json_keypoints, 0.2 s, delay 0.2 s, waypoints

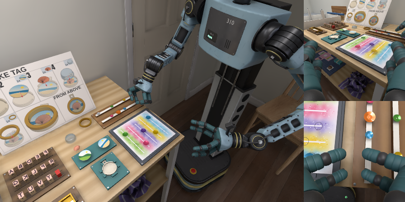R 479 -97 863, 57 19 -80, 31 -95 0, 20, tips 19 -18 109, 19 18 109, -19 18 109, -19 -18 109. L 382 241 925, 82 -57 -7, -57 -82 -2, 112, tips 19 66 131, 19 -66 131, -19 -66 131, -19 66 131. Base. Camera 762 541 1500, -38 -64 -66, -88 48 4
{"right": {"points": [410.8, -119.4, 958.5, 473.1, -77.6, 862.7, 485.6, -115.6, 862.6], "thumb": [18.6, -18.3, 109.1], "index": [18.6, 17.9, 108.9], "middle": [-18.6, 18.2, 108.9], "ring": [-18.6, -18.4, 108.9]}, "left": {"points": [284.0, 309.1, 933.1, 344.9, 186.9, 923.4, 420.0, 295.1, 925.8], "thumb": [18.6, 66.1, 131.0], "index": [18.6, -66.1, 131.0], "middle": [-18.6, -66.1, 131.0], "ring": [-18.6, 66.1, 131.0]}, "base": [0.0, 0.0, 0.000]}

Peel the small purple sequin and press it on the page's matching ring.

{"right": {"points": [407.9, -143.6, 944.2, 473.2, -105.4, 849.0, 483.7, -143.8, 849.0], "thumb": [18.6, -17.5, 108.9], "index": [18.6, 17.1, 108.7], "middle": [-18.6, 18.6, 109.0], "ring": [-18.6, -17.9, 108.8]}, "left": {"points": [283.8, 308.7, 933.2, 344.8, 186.6, 923.4, 419.8, 294.9, 925.9]}, "base": [-0.1, -0.2, 0.000]}
